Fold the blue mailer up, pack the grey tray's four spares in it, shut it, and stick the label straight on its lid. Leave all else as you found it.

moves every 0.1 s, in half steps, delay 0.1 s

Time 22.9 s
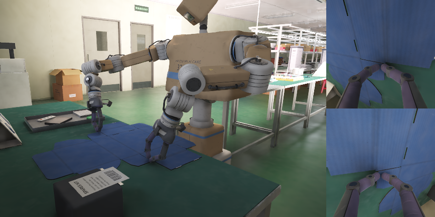C513 R426586507517590459562458433002t500490645i500510647e432515584 L492586432461590522557542429002t500509646i500490647e570515425

R550504526500498500500t500492503 L554504528502498498500
R550504526t500492504 L554504530t500508503
R550504526502496498500 L554502528
R550504526 L554504528
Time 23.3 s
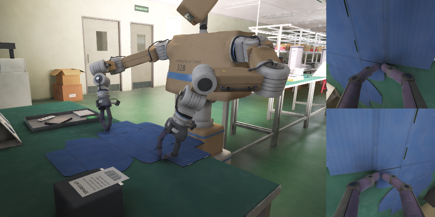C513 R435586511517590459562458434003t500490646i500510647e432517591 L501586437461590522558542430003t500510645i500490647e580517423

R539506523t500492503 L543504523
R524506515 L526504513
Lt500508503
Rt500491503
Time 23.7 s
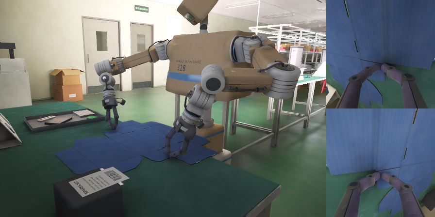C513 R441586514518590459563458435002t500490646i500510647e432518595 L508586441461589522558542430003t500510646i500490647e587518422

hold
R504500503 L504496503
R504488503 L504482503t500509504
R502480504500502498500 L506470517t500508503
R498474502499506494500 L507464541t500503501
